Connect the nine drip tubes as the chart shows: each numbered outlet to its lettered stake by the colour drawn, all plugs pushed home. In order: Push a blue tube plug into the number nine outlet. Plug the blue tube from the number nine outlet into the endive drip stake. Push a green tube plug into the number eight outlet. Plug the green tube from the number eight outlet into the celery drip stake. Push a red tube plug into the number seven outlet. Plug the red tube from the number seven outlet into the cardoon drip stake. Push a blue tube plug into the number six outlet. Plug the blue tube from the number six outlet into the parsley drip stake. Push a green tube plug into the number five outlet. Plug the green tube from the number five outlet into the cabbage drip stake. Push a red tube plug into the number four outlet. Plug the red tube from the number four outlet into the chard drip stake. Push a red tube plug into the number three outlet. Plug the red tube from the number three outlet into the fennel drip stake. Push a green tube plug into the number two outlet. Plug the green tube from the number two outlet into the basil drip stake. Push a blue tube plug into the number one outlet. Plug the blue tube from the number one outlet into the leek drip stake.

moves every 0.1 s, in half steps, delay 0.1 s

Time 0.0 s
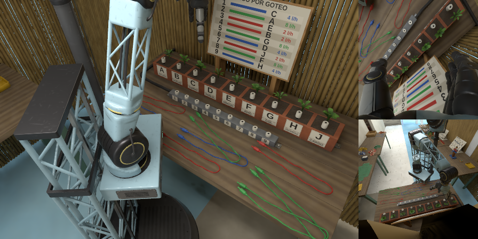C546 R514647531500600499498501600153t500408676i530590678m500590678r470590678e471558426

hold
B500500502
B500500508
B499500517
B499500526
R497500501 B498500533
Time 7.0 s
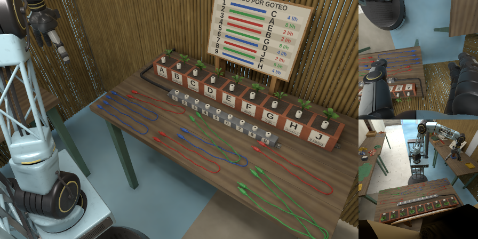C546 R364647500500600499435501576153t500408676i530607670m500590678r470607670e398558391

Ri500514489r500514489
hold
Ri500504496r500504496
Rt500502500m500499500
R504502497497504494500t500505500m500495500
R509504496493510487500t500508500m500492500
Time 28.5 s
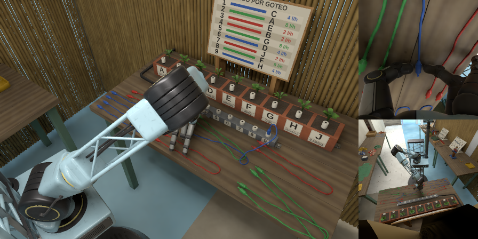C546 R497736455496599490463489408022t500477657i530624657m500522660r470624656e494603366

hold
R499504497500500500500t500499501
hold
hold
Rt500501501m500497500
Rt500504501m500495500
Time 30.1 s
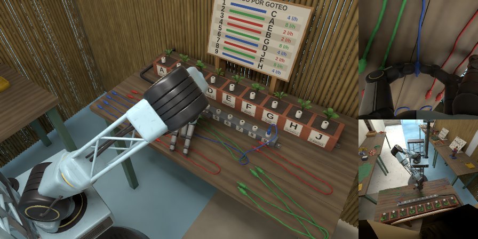C546 R497737455496599491463490407007t500481656i530619662m500511658r470619661e494603366

Ri500492506r500492506
Ri500492506r500492505
Ri500492505r500492505
R501492498499500497500i500492505r500493505
R502476496499500493500i500492505r500495504
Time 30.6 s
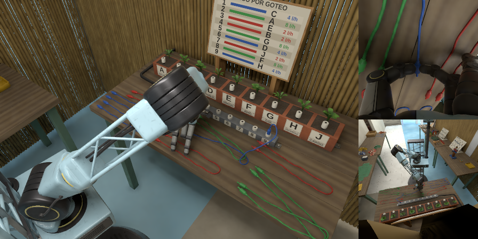C546 R497736454497599490463490408006t500483657i530607670m500512659r470608668e493602366

R505454487499500484500i500492505r500495503e472464485
R513434475497500471500t500509495i500492504m500486492r500492504e450438483
R522422466495498461500i500495502r500492504e424416490
R527418462494496456500e406406498
R532418456490494454500i500496501r500496503
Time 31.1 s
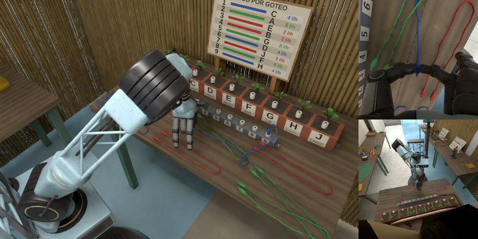C546 R502720448522597488463497407006t500483657i530598675m500512659r470598674e478585363

R543416448489492451500r500496502
R550414443486490450500
R559414436484488449500
R567418433484488449500e419452496
R575426431484488449500e438466493
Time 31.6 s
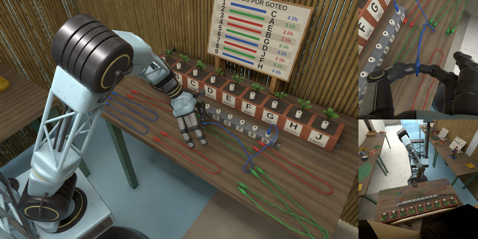C546 R515700434558579483471501404006t500483657i530594676m500512659r470594676e457569363

R582434430484488449500e458478494
R588442431486486450500e477488492
R594448429487488448500e501500489
R598456430490488450500e526512484
R603464432491486452500e547522479
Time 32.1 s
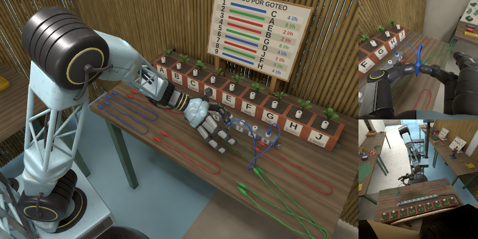C546 R538683416588545483482499402006t500483657i530594676m500512659r470594676e447564359

R607472434495486454500e564532473
R612478437496484455500e575542465
R615484441499482459500e580548456
R616488443499480463500e581552450
R619494450502476467500
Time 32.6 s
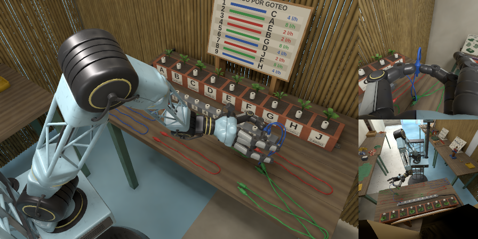C546 R569676399600507497497499400006t500483657i530594676m500512659r470594676e465574349

R624500457503472472500
R625504469504466480500
R621508480502462488500
R610514501499460497500
R596518523497460505500
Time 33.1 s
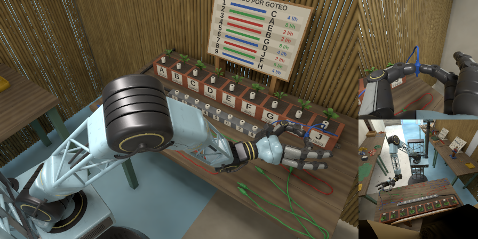C546 R600676394596493526526500403006t500483657i530594676m500512659r470595676e480588334

R577520552495466509500
R561524573494474511500
R542530601495484509500
R527532616
R513534626499498502500
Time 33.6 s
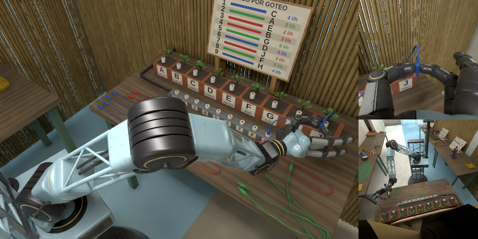C546 R613682412590500544544500410006t500483657i530594676m500512659r470595676e487596334

R505536629
R498536623
R493536616
R492536597
R495532579
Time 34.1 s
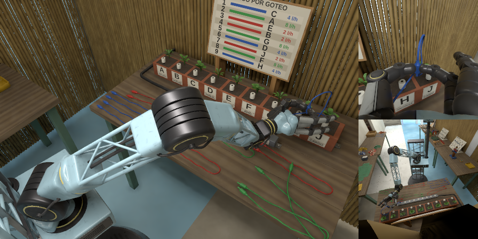C546 R614691443590500545545500410006t500483657i530594676m500512659r470595676e497606352

R499528554
R498522533
R500512513m500487493
hold
hold
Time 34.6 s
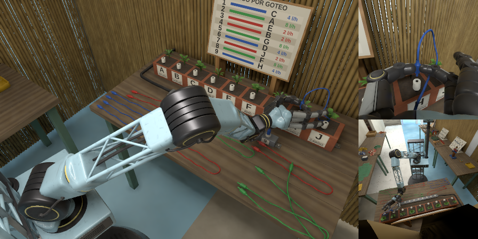C546 R614696453590500544544499410006t500483657i530594676m500512659r470595676e501612361

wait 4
R500504500501500503500t500511493i500501500m500484491r500501500
R500508500500500504500t500515490m500477485
R501510498t500516490m500476485
R501512498t500518489m500474484r500499500
R500512500t500517491m500473482
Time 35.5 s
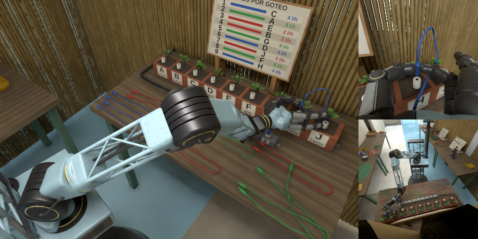C546 R614698453590502544544500410006t500483657i530595676m500512660r470595676e501613361

R500514500t500517490
R500512500t500517490i500499501m500472481
R500512500
R499510502
R500512500
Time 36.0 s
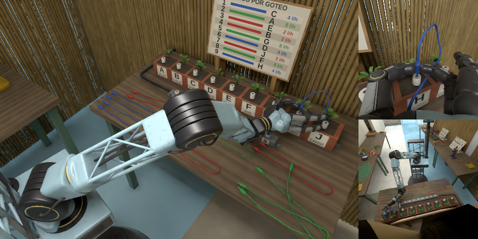C546 R614701453590502544544500410005t500483657i530595676m500512660r470594676e502615361

R500514500
R500516500
R502518501
R502518501
R502522501
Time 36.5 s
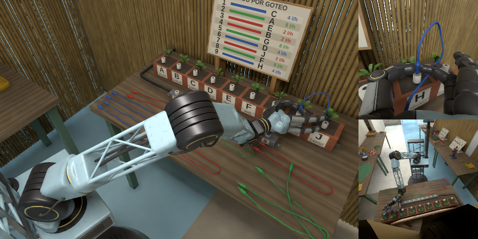C546 R614703453590502544544500410005t500483657i530595677m500512660r470594676e503616361

R502524501
hold
hold
hold
hold
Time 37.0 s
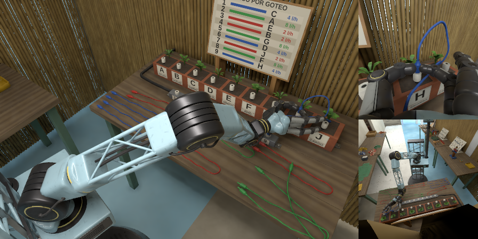C546 R614704453590502544544500410005t500483657i530594677m500512660r470594676e504617362

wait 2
R502512501i500502499m500473482r500502500
R500508500502500501500t500509494i500512494m500484489r500511495
Rt500498499i500517491m500501497r500519490
Rt500493501i500526482m500509500r500522487
R496504498t500492501i500520485m500511501r500518487
R488496496t500492502i500513490m500511502r500513490
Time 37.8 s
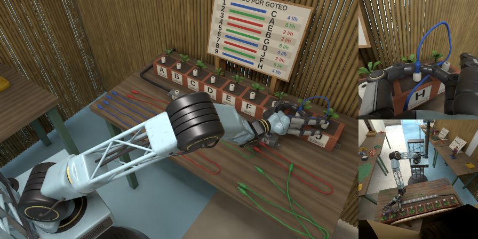C546 R614705453590503544544501410012t500480657i530615665m500516659r470615665e503617361

R476488494500502500500t500496501i500507495m500505501r500508493
R463486497499504502500t500499500m500501500
R441482501498510508500m500499500
R419478503496518516500t500501500i500501499r500503498
R409478506499526524500t500501500m500499500
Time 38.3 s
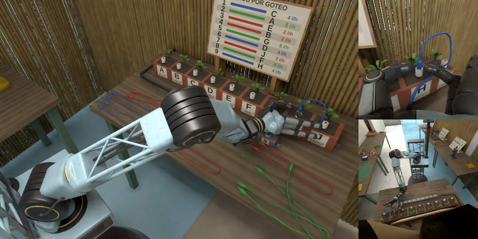C546 R606702452591505542542502409024t500475658i530623658m500523660r470622659e500611362

R407484510503532529500r500503497
R408490512507534531500r500501499
R406492516510536532500
R405494518514536534500
R404496520517536536500
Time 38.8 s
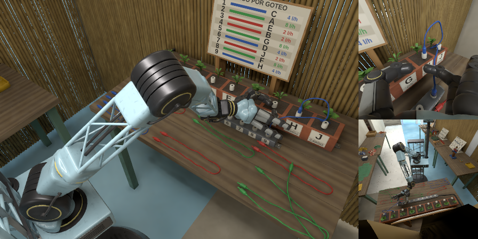C546 R580699454594529516512515402023t500476658i530623658m500522660r470625657e483592373

R403498521519536537500
R402502523522536536500e470476518
R404504524522536536500e478484511
R406508523522534536500e483488507
R408508524522532536500e486490504
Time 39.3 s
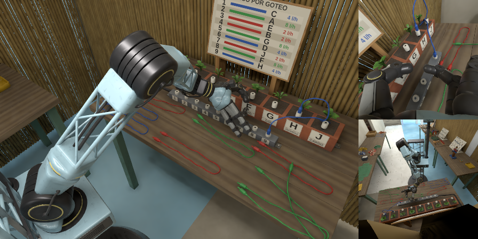C546 R557700458585552498479530407023t500476658i530623658m500522660r470625657e476586377

R408510524523532537500e493492501
R413512524523532537500e499498497
R418514522523532537500
R424518521523534537500
R429518519522534536500
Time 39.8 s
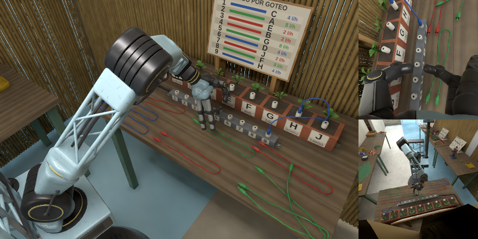C546 R532703465561579490441536428023t500476658i530623658m500522660r470625657e475585376

R433520519522536536500
R439520518520536535500
R446522517520536535500
R451526515520534535500
R458528512520534535500
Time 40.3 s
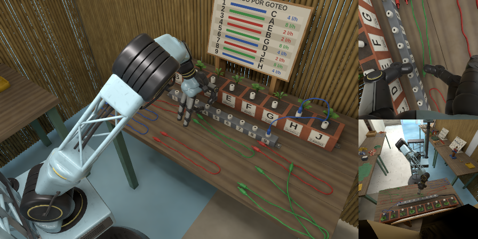C546 R517708469535593491415527454023t500476658i530623658m500522660r470625657e479588375

R465528511516532533500e543536475
R473528508514526530500
R481530506512520524500
R488526505509512518500
R494522503505506512500
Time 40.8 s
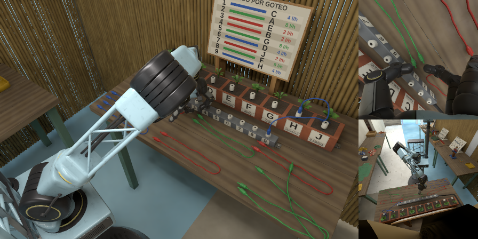C546 R507716471508600499402508480023t500476658i530623658m500522660r470625657e488596370

R497514501
hold
R500500500
hold
hold
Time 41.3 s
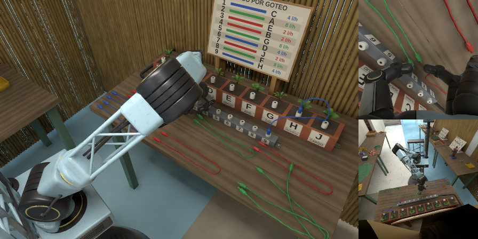C546 R506719472503600501401503483023t500476658i530623658m500522660r470625657e490599369

hold
hold
R512500495499504497500
R524500488496510495500
R546500481493516492500
R566500474490522488500
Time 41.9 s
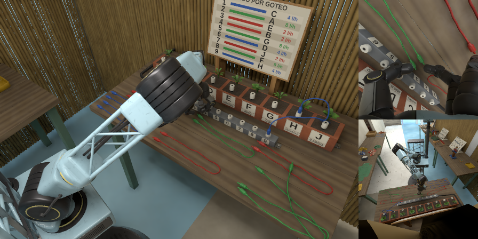C546 R510719470505600499401505488023t500476658i530623658m500522660r470625657e489598370

R585500463488528485500
R596500460487532482500
R593500461487532482500
R581502466489528483500
R567506472490524485500e504512518
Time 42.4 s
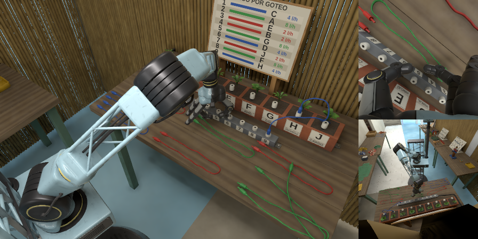C546 R530719462515598487402516510023t500476658i530623658m500522660r470625657e488597373

R552512478492518489500
R534526486495512493500
R517534493497506494500
R505532498
R500524500
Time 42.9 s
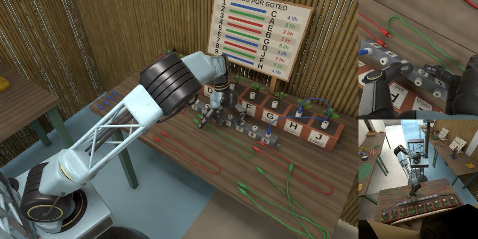C546 R542724456520596479406525523023t500476658i530623658m500522660r470625657e490601377

R498514499
R498510499
R492506494
R485502485
R475500475
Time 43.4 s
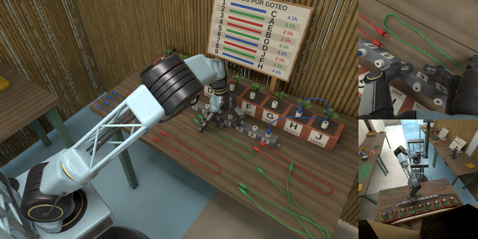C546 R542728455521595478406526522023t500476658i530623658m500522660r470625657e491602378

R470496471
R476486476
R487470486
R490462497500496504500
R489460503500492504500
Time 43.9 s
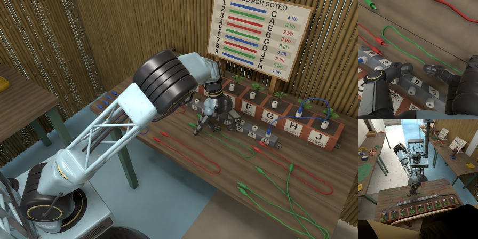C546 R536725450522595479406526522023t500476658i530623658m500522660r470625657e487597374

R485474508499484506500
R477492510500476509500
R466504514500464513500e512508481
R457506518501456516500e516512479
R450506521501452516500e516514479
